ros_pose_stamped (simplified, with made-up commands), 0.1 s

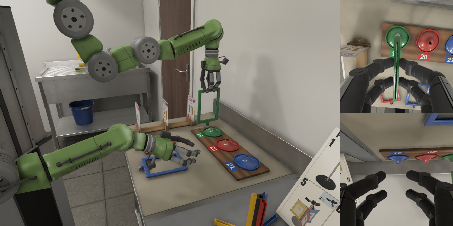R 473 163 120, 79 46 -41, -50 87 0, 33, tips 18 -24 146, 18 25 146, -18 24 147, -18 -25 146. L 515 508 247, 0 -1 -100, 59 -81 0, 3, tips 18 10 146, 18 -9 147, -18 -9 146, -18 10 146. Base. Camera 540 -463 541, -20 90 -40, 98 21 -2
right_pose: {position: {x: 0.4735, y: 0.1625, z: 0.1201}, orientation: {x: -0.218, y: 0.810, z: 0.140, w: 0.526}}
right_gripper: {position: 0.0327}
right_thumb: {thumb_x: 0.0184, thumb_y: -0.0241, thumb_z: 0.1464}
right_index: {index_x: 0.0184, index_y: 0.0246, index_z: 0.1465}
right_middle: {middle_x: -0.0184, middle_y: 0.0241, middle_z: 0.1469}
right_ring: {ring_x: -0.0184, ring_y: -0.0245, ring_z: 0.1464}
left_pose: {position: {x: 0.5147, y: 0.5082, z: 0.2474}, orientation: {x: 0.950, y: 0.312, z: -0.003, w: 0.003}}
left_gripper: {position: 0.0027}
left_thumb: {thumb_x: 0.0181, thumb_y: 0.0096, thumb_z: 0.1460}
left_index: {index_x: 0.0184, index_y: -0.0091, index_z: 0.1467}
left_middle: {middle_x: -0.0184, middle_y: -0.0093, middle_z: 0.1461}
left_ring: {ring_x: -0.0184, ring_y: 0.0095, ring_z: 0.1461}
base: {forward: 0.0000, left: 0.0000, turn_left: 0.000}

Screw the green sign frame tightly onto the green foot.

right_pose: {position: {x: 0.4735, y: 0.1629, z: 0.1202}, orientation: {x: -0.219, y: 0.810, z: 0.141, w: 0.526}}
right_gripper: {position: 0.0328}
right_thumb: {thumb_x: 0.0184, thumb_y: -0.0239, thumb_z: 0.1464}
right_index: {index_x: 0.0184, index_y: 0.0246, index_z: 0.1464}
right_middle: {middle_x: -0.0184, middle_y: 0.0242, middle_z: 0.1469}
right_ring: {ring_x: -0.0184, ring_y: -0.0238, ring_z: 0.1463}
left_pose: {position: {x: 0.5313, y: 0.5175, z: 0.2449}, orientation: {x: 0.894, y: 0.448, z: 0.001, w: 0.000}}
left_gripper: {position: 0.0000}
left_thumb: {thumb_x: 0.0181, thumb_y: -0.0123, thumb_z: 0.1338}
left_index: {index_x: 0.0184, index_y: 0.0235, index_z: 0.1269}
left_middle: {middle_x: -0.0184, middle_y: 0.0200, middle_z: 0.1280}
left_ring: {ring_x: -0.0184, ring_y: -0.0205, ring_z: 0.1278}
base: {forward: 0.0001, left: 0.0000, turn_left: 0.000}
